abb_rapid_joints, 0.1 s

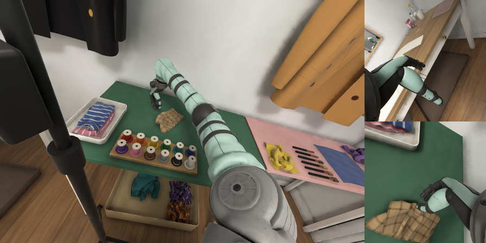R joints 63 66 -16 49 96 -113 33, 580 -554 55, -51 4 -86, 85 -16 -51, 16, tips 13 25 105, 18 54 106, 3 53 105. L joints 90 63 -55 95 88 -98 90, 666 220 168, 0 0 -100, -99 -16 0, 81, tips 13 10 103, 18 -89 104, 3 -89 105. Torso joints 110. Base. Head -55 30. Camera 214 -75 497, 31 -71 -63, -78 -57 26
T_ROB_R: MoveAbsJ [62.9,65.7,-16.3,49.0,96.1,-113.3,33.1], vmax, fine, tool0;
T_ROB_R: g_MoveTo 16.0;
T_ROB_R: Set_thumb [12.9,24.9,104.8];
T_ROB_R: Set_index [17.8,53.6,105.6];
T_ROB_R: Set_middle [3.4,53.5,105.5];
T_ROB_L: MoveAbsJ [90.4,63.3,-55.3,95.1,87.7,-97.5,90.3], vmax, fine, tool0;
T_ROB_L: g_MoveTo 80.6;
T_ROB_L: Set_thumb [12.7,10.3,103.3];
T_ROB_L: Set_index [17.8,-89.0,104.3];
T_ROB_L: Set_middle [3.4,-89.5,105.3];
Set_torso [110.4];
Set_base [0.0,0.0,0.0];
Set_head [-55.1,29.9];

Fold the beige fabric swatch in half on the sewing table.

T_ROB_R: MoveAbsJ [60.8,67.7,-15.9,53.6,96.5,-113.1,39.9], vmax, fine, tool0;
T_ROB_R: g_MoveTo 15.9;
T_ROB_R: Set_thumb [12.7,24.3,104.6];
T_ROB_R: Set_index [17.7,54.1,105.3];
T_ROB_R: Set_middle [3.3,54.2,105.6];
